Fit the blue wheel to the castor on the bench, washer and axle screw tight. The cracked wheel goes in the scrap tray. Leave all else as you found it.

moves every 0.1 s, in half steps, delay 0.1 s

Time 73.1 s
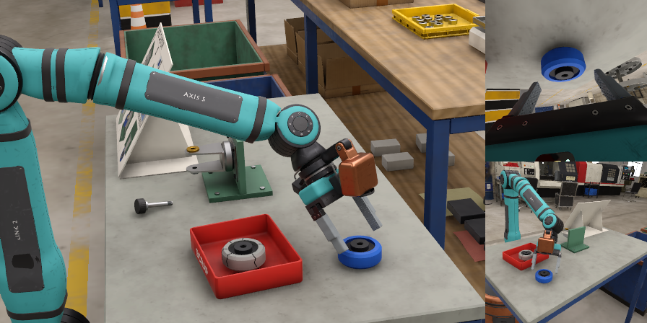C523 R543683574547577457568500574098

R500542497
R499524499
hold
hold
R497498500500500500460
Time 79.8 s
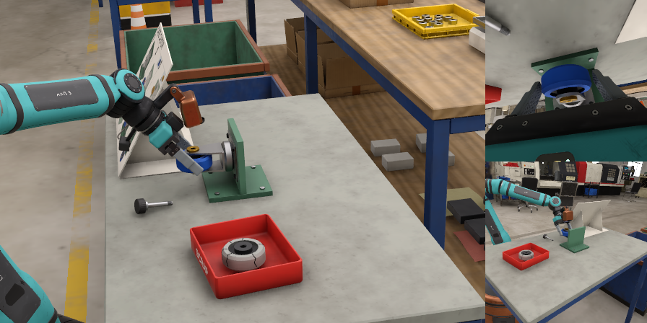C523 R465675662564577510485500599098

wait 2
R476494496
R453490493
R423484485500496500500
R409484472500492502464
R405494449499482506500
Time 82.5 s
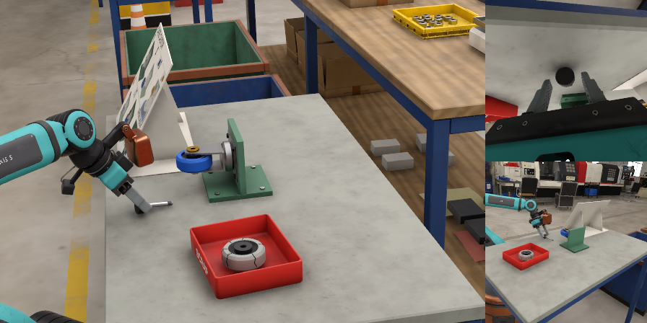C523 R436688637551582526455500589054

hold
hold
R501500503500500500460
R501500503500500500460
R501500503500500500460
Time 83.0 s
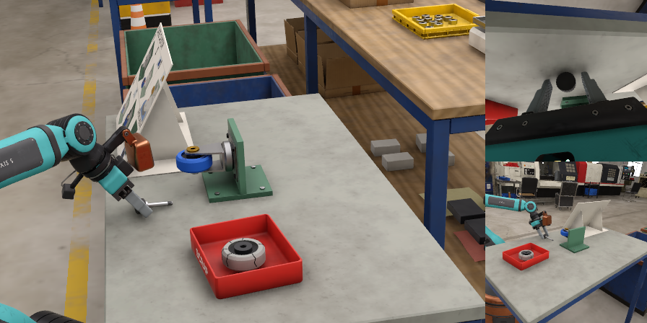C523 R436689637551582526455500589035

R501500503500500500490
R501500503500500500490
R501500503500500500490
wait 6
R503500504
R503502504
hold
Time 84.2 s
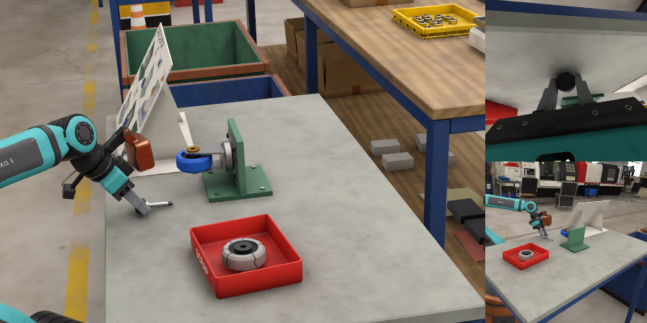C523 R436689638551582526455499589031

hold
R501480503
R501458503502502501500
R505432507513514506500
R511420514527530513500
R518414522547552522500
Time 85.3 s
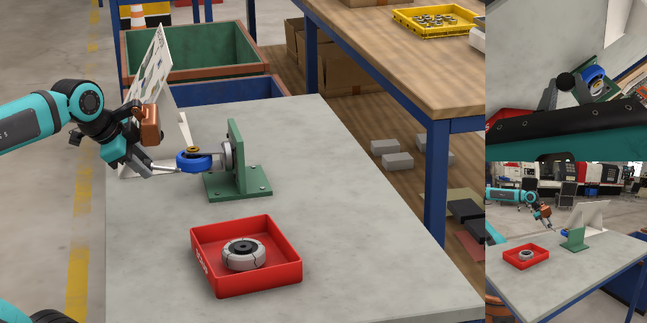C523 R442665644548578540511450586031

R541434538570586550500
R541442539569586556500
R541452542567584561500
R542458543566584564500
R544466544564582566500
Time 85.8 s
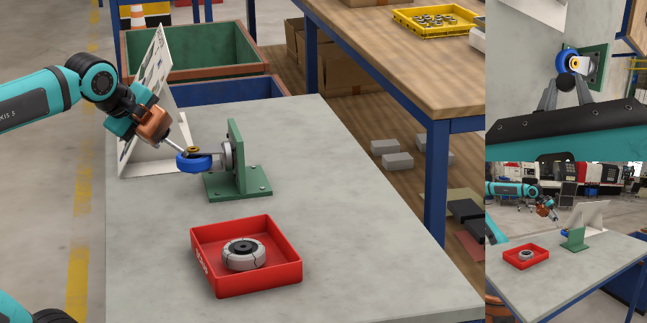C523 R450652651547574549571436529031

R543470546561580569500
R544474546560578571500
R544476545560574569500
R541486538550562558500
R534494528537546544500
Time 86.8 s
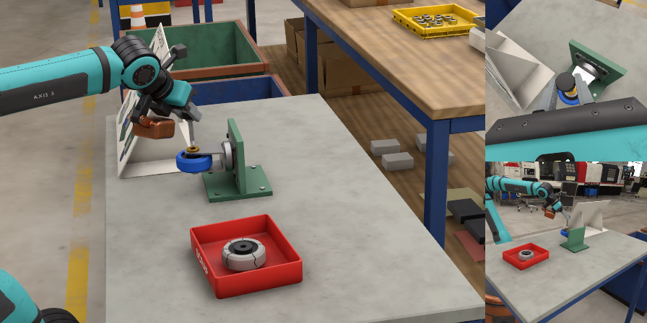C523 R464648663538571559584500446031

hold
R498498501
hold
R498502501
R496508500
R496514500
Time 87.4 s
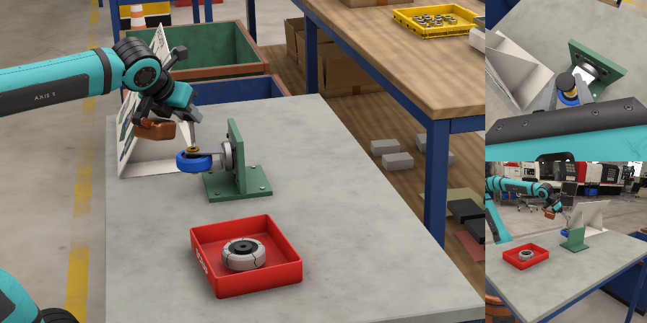C523 R464649663539571559584500446031

R496518500
R498522501
R498524501
R498528501
R498534501
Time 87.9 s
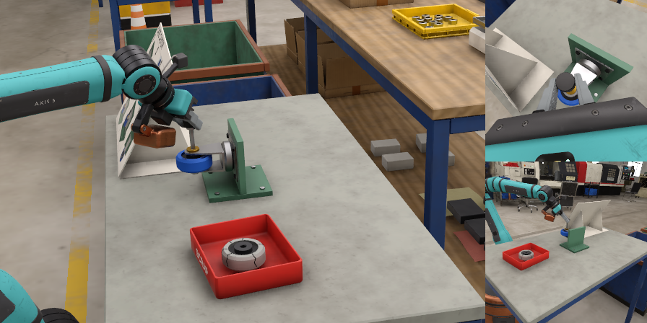C523 R464654664539571559584500446031

R500538500
R500540500
R500536500
R500528500
R498520501
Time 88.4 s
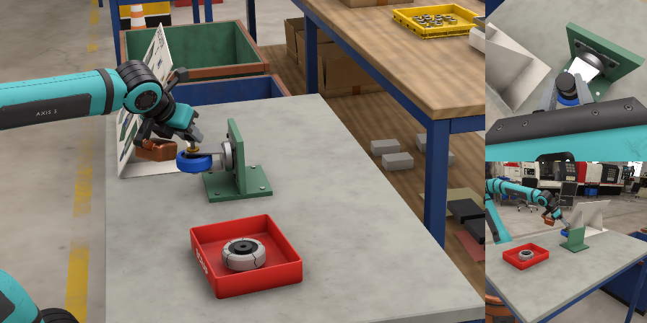C523 R464662664539571559584500446031

hold
hold
R498500501500500500500
hold
hold
R497500502500500500513
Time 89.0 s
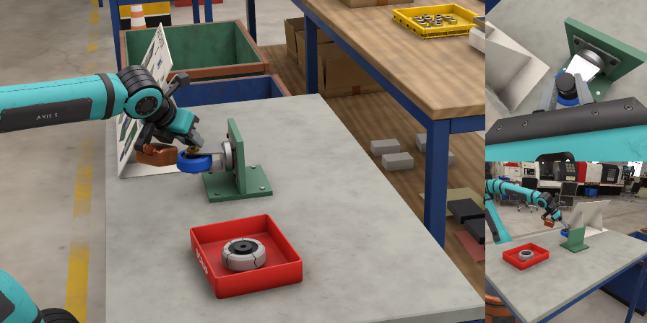C523 R464663663539571559584500445031

hold
hold
hold
R500500500498500501500
R502500499488500508500
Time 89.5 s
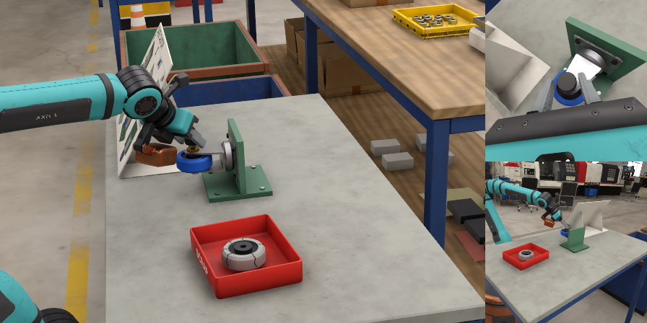C523 R463663664539571559584500445044

R501500497477500515500
R501500497466500522500
R499500496461500525500
R501500497461500525500
R499500498460500526500
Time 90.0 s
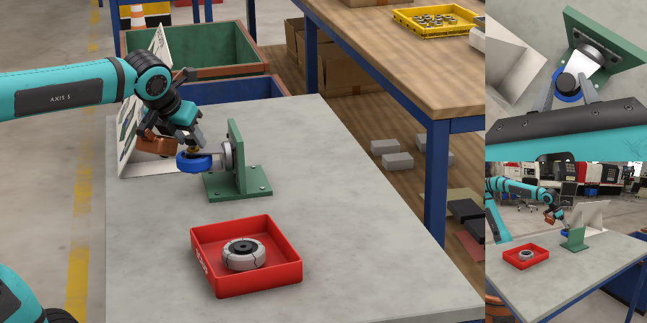C523 R463663663528586543584500445044

R499500498460500526500
R496500498460500526500
R498498497460500526500
R496498498461500525500
R498498497461500525500
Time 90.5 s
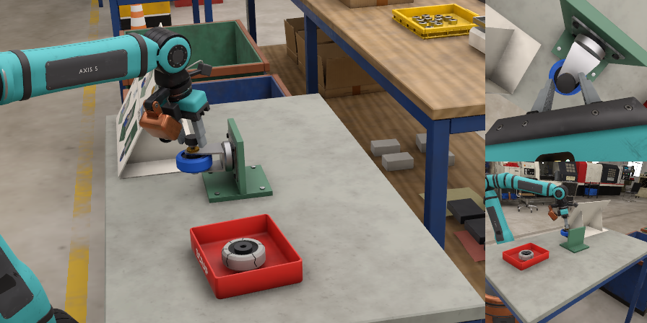C523 R463663662512598517584500445044

R496500498463492524500
R496498498470454517500
R497498499481410507500
R497498499492374502500
R497498499498358501500
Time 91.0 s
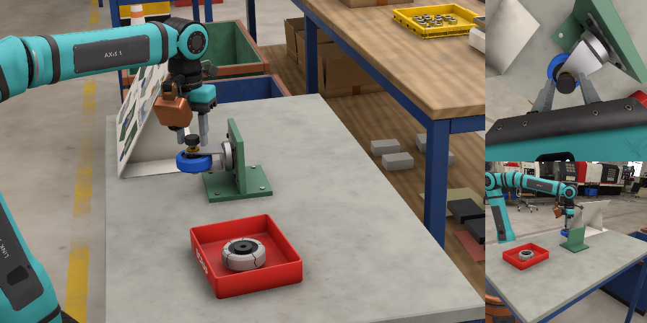C523 R463663662500600500598500481044

R498498498500354500500
R500498500500354500500
R498498500500354500500
R498498499500354500500
R498498499500354500500
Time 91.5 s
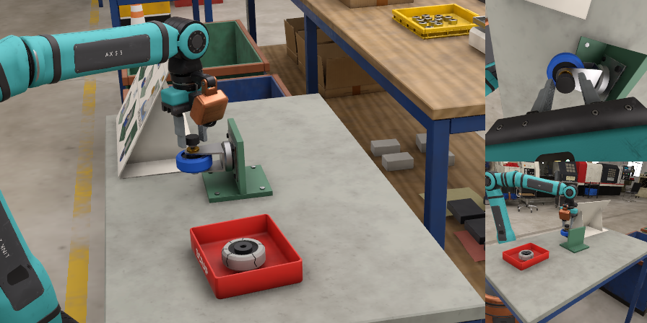C523 R463663662500600500567500574044

R499498499501354499500
R499498498502354499500
R497498499502354499500
R498498498500354500500
R498498500500354500500
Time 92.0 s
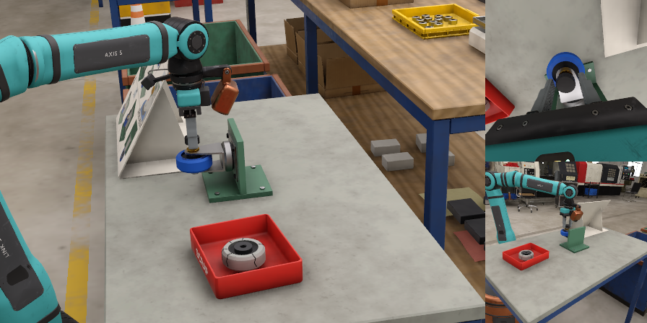C523 R463663662500600500461500592044

R498498499500354500500
R498498499500362500500
R498498499500400500500
R499498498500444500500
hold
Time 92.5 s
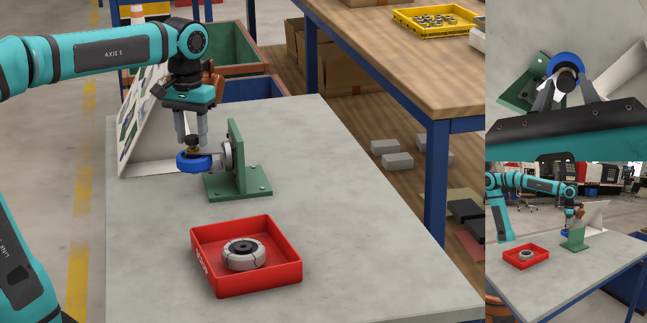C523 R463663662500600500409500542044

R497498499500496500460
R497498499500500500460
R497498499500500500460
R499498498500500500490
R499498498500500500490
R499498498500500500490
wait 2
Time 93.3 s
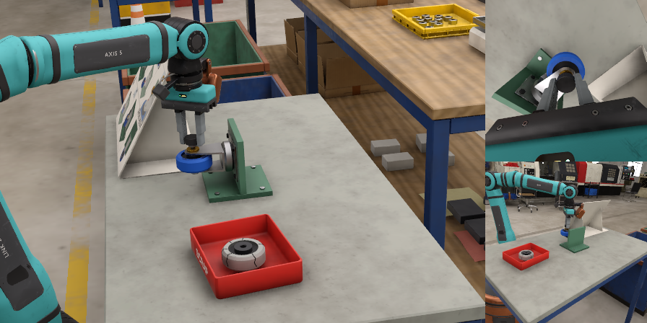C523 R463663662500600500409500540031

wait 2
R499500498500546500500
R499500498500592500500
R499502498500630500500
R499502498500642500500
R499502499500646500500
R498502499500648500500
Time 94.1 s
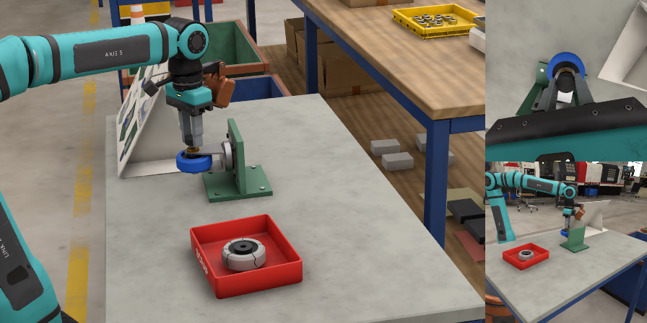C523 R463663662500600500455500589031

R498502499500648500500
R498502500500646500500
R498502500500646500500
R498502501500646500500
R498502501500648500500
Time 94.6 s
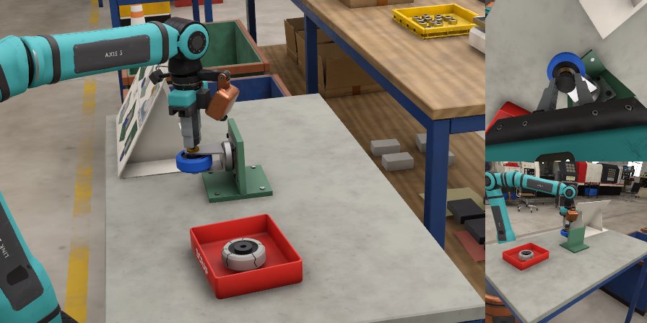C523 R463663662500600500553500585031

R498502501500648500500
R499502502500648500500
R499502502500646500500
R499502502500646500500
R500502502500638500500
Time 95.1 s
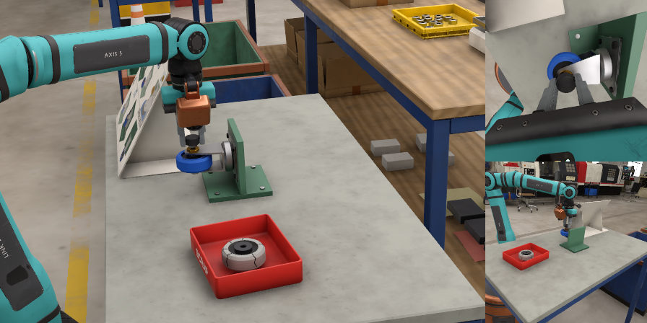C523 R463663662500600500600500498031

R500502502500602500500
hold
hold
hold
hold
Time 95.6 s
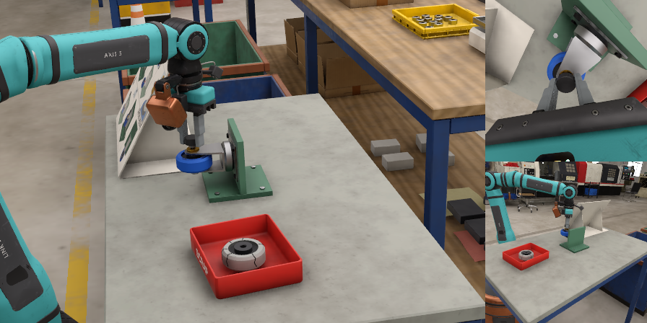C523 R463663662500600500584500446031

hold
R501500502500500500510
R501498502500494500500
R501498502500454500500
R497498499500410500500
R497498499500374500500
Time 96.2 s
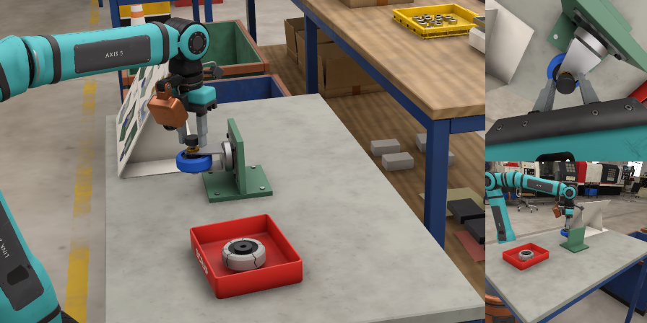C523 R463663662500600500590500456041

R497498499500358500500
R498498498500354498500
R498498500500354498500
R498498500500354498500
R498498499500354500500
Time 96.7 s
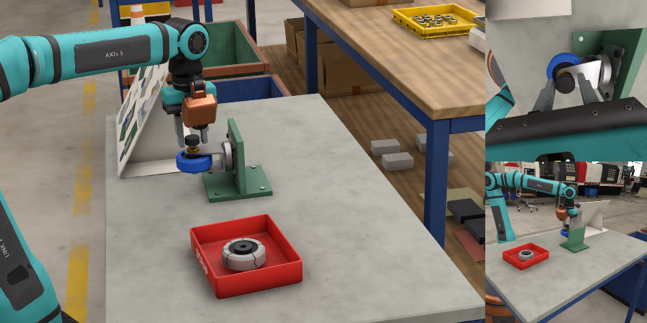C523 R463663662500600500586500550041

R498498499500354500500
R499498499500354500500
R497498499500354500500
R497498499500354500500
R498498498502354500500
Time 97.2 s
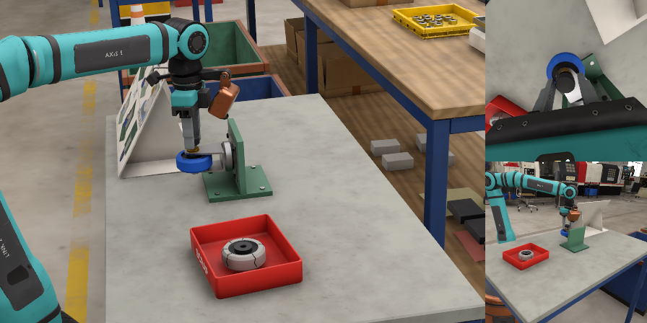C523 R463663662500600500501500600041

R498498498502354500500
R498498499502354501500
R498498499500362500500
R498498499500400500500
R499498498500444500500
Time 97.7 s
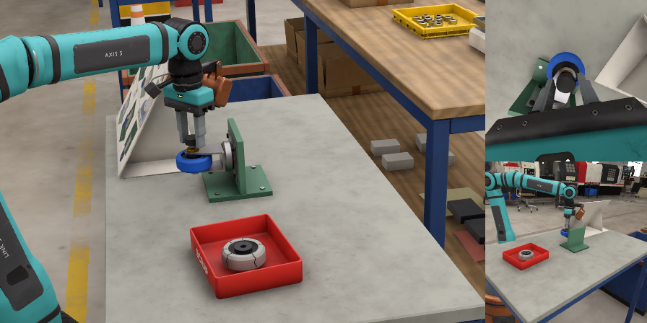C523 R463663662500600500416500554041

hold
R497498499500496500460
hold
hold
hold
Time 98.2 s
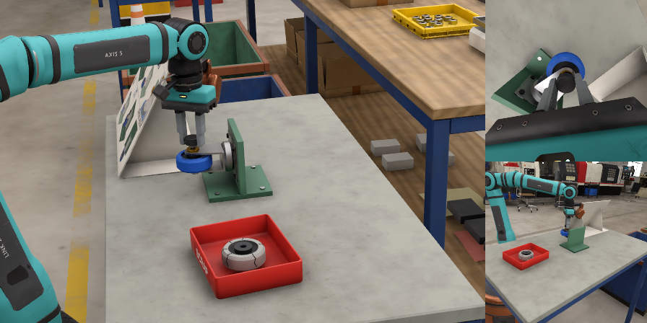C523 R463663662500600500409500540031

R499498498500508500500
R499498498500546500500
R499500498500590500500
R499500498500626500500
R499500498500640500500
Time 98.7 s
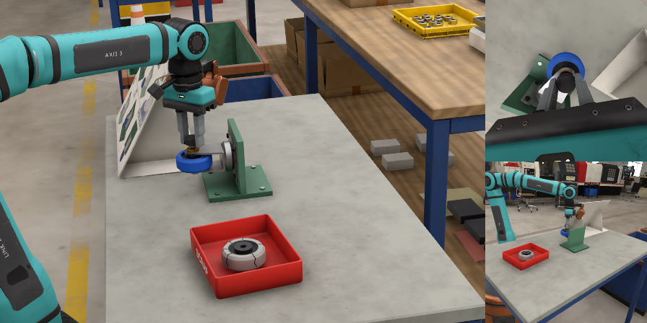C523 R463663662500600500430500572031

R499500499500646500500
R498500499500646500500
R498500499500646500500
R498500500500646500500
R498500500500646500500
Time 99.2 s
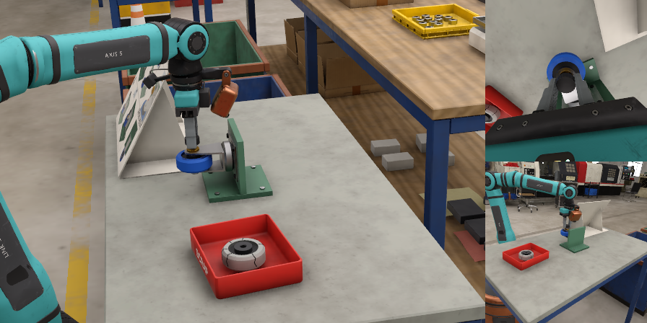C523 R463664662500600500525500597031

R498500501500646500500
R498500501500646500500
R498500501500646500500
R499500502500646500500
R499500502500646500500
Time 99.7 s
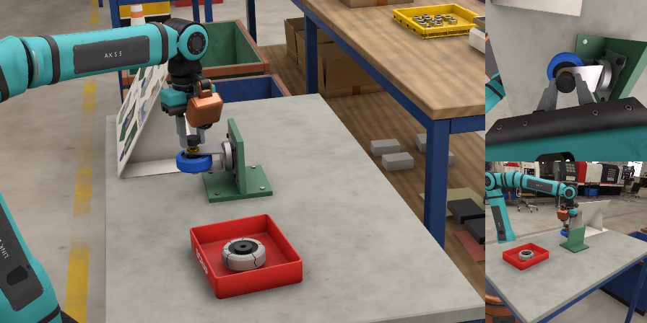C523 R463664662500600500596500528031

R499500502500646500500
R500500502500640500500
R500500502500602500500
hold
hold
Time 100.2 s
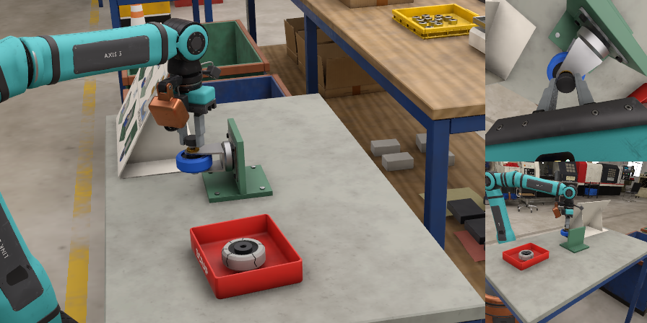C523 R463664662500600500585500447031

hold
hold
hold
R501498502500500500510
R501498502500492500500
R498498501500454500500
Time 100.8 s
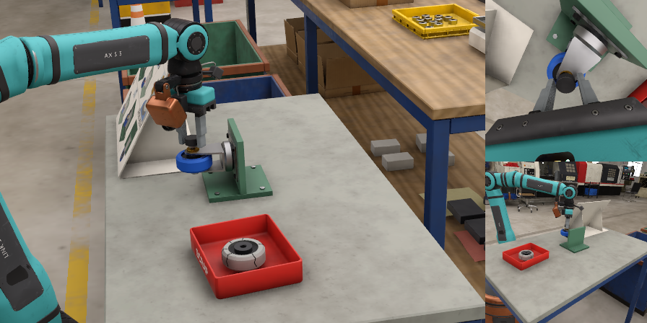C523 R463664662500600500585500447041

R497498499500408500500
R496496498500374500500
R497498499500358500500
R498498498500354500500
R498498500500354500500
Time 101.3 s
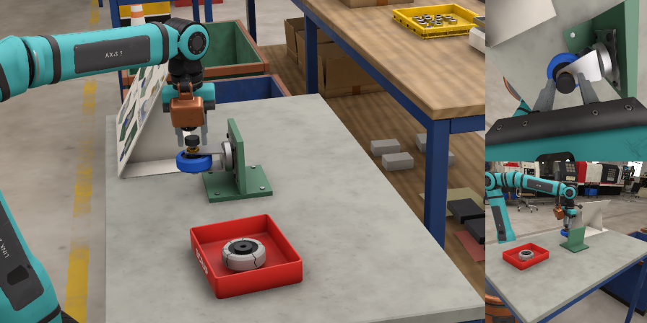C523 R463664662500600500598500522041

R498498500500354500500
R498498499501354498500
R498498499501354498500
R499498499501354499500
R499498498500354500500
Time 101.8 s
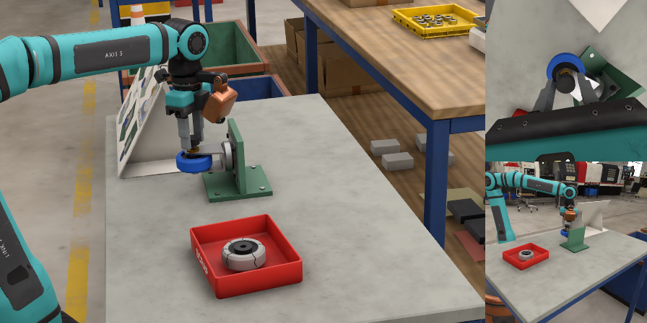C523 R463664662500600500532500595041

R497498499500354500500
R498498500500354500500
R498498500500354500500
R498498499500354500500
R498498499500362500500
